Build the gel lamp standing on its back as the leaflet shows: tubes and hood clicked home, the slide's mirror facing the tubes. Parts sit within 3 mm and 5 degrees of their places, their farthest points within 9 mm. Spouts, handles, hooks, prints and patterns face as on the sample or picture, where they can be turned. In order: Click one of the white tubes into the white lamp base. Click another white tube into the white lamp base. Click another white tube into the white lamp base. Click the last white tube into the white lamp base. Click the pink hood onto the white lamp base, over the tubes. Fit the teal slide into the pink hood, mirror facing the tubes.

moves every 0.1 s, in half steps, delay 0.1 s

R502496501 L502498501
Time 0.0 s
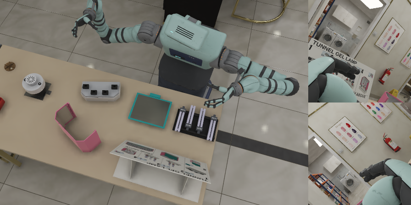C563 R424767482540489409409496460080t513490603i518589604m503590605e437847540 L563774403403512520521510597081t513510603i518411604m503411605e674807432

R504488505e511486537 L502488504
R504472508497500501500e532456590 L504470508497500501500e501472506
R505454511e544426613 L506452512e505454511
R503448509e540408603 L506448509e505438513
R501454503e532408583 L503452502e504436512
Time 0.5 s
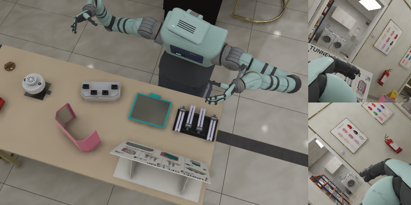C563 R425760483541488409409495460080t513490603i518589604m503590605e442837557 L564766404403512520521512597081t513510603i518411604m503411605e675801433

R498464496e528416565 L499464494e503444509
R497478491503500499500e527428553 L497480491503500499500e505452511
R497494493e520454538 L498496492
R500502500e509482518 L501502498
hold
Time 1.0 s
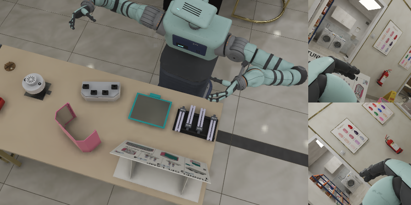C563 R424754482541489409409496460080t513490603i518589604m503590605e450816574 L564761403403512520521510597081t513510603i518411604m503411605e676788436

hold
hold
hold
R501494503497502501500
R492490497494502498500
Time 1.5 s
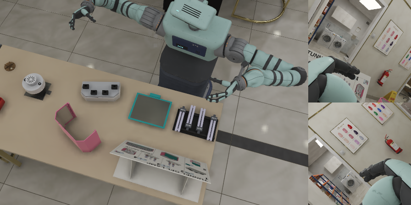C563 R424754482540489409408496460080t513490603i518589604m503590605e450816575 L563761403403512520521510597081t513510603i518411604m503411605e675789436

R483486493488504496500
R478482490481506496500
R474476489475508497500e483520469
R471470485470508498500e478522461
R472466481464506499500e476518457
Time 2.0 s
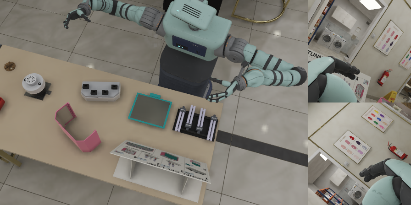C563 R418749478535473410406492466080t513490603i518589604m503590605e447818570 L563761403403512520521510597081t513510603i518411604m503411605e675789436

R479464478460502502500e476518454
R488462475459500506500e474520446
R502466470458496512500e474522436
R521474463458492519500e476526430
R541484455460488526500e479528422
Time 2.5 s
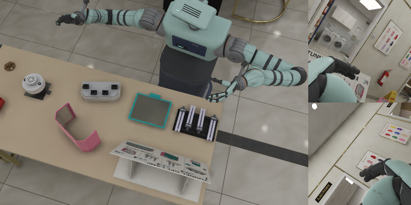C563 R415740471539443428408474471080t513490603i518589604m503590605e441823557 L563761403403512520521510597081t513510603i518411604m503411605e675788436

R568492445464484534500e483526415
R593502436468478543500e485522412
R621514430472472551500e486514408
R648528427477466557500e489508407
R668542429484460565500e491500404
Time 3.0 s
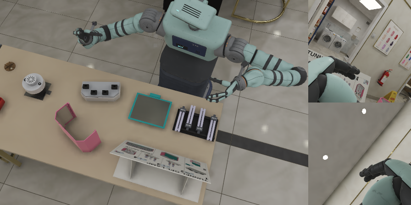C563 R441741454573446459433433468080t513490603i518589604m503590605e436830532 L563761403403512520521510597081t513510603i518411604m503411605e675789436

R680558437490456571500e494492403
R683574446494454576500e497482403
R678590458500452580500e500474405
R667606470505454584500e504466410
R646614479507458585500e508462415
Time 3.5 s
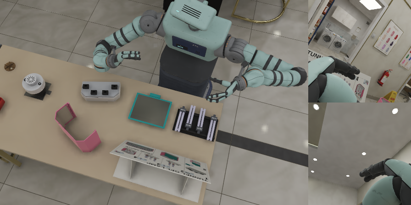C563 R492764441600507503507408460080t513490603i518589604m503590605e436829505 L563761402403512520521510597081t513510603i518411604m503411605e675789436

R621618487510464584500e510458419
R594618490512470584500e510456426
R568610493512478581500e512454433
R545598495510484577500e514456441
R527584497508488569500e514458449
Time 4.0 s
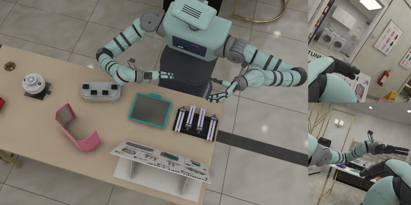C563 R518798438562571534578448466080t513490603i518589604m503590605e440818484 L564761402403512520521510597081t513510603i518411604m503411605e676789436

R512570496507492561500e514462459
R503556495505496552500e514468466
R499540497502500543500e511472474
R497528498500500532500e506480480
R497516498501500520500e505486486
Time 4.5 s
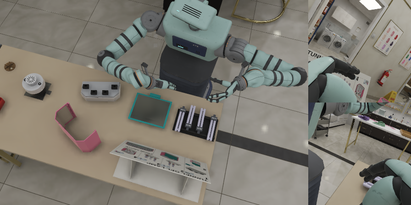C563 R520816437519589541595494470080t513490603i518589604m503590605e443809473 L564761402403512520521510597081t513510603i518411604m503411605e676789436

Re503494492
R499498502499500502500
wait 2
R499498504
hold
Ri501500500
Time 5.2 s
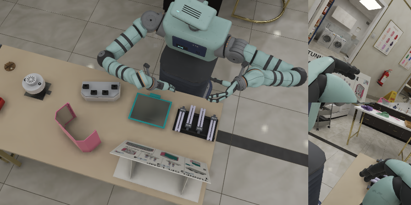C563 R519818436513590541595500470080t513490603i518589604m503590605e444807471 L564761402403512520521510597081t513510603i518411604m503411605e675789436

Rm501500500
Ri502500500
Rm502500500
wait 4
L502500494501496498500
L520520450501482491500
L556562373503456478500e501522503
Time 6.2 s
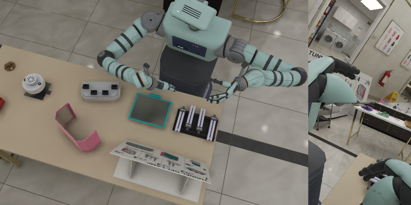C563 R519818437513590541595500470080t513490603i520589604m506590605e444807471 L564762400402513517518510598081t513510603i518411604m503411605e676789436

L612622300508426460500e502540504
L679684266517404441500e501554506
L737730292525396425500e502558511
L763738356530400418500e501556513
L740700430529418423500e499544512
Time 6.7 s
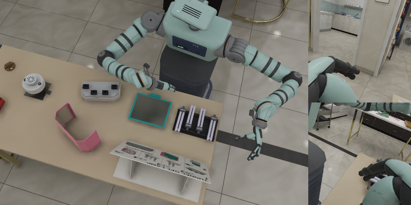C563 R519818436513590541595500470080t513490603i520589604m506590605e444807472 L611809346433560456448505585081t513510603i518411604m503410605e676801438

L675636482524444441500e497528505
L590564504513470467500e496514499
L530518506505488486500
hold
hold
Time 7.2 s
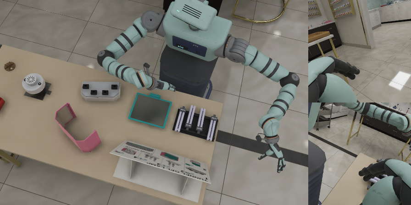C563 R519818437513590541595500470080t513490603i520589604m506590605e444807472 L643835341476583450425517565081t513510603i518411604m503410605e677808441

hold
hold
L499494504
L498492506
L498492506
hold
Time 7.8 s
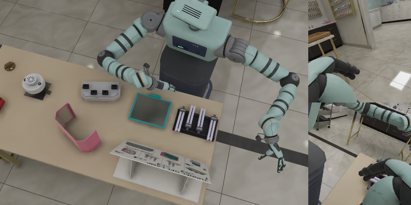C563 R519818437513590541595500470080t513490603i520589604m506590605e444807471 L643835341476584450425517564081t513510603i518411604m503410605e677808441

hold
hold
hold
Li501500500m501500500
Li502500500
Lm502500500
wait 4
R507502493502500501500 L491494499499496502500t500498501i500505501m500503500
R515508481503500499500 L481494496501494503500t500492501i500511501m500508500
R522514472 L473494493502492504500t500488501i500514501m500512500
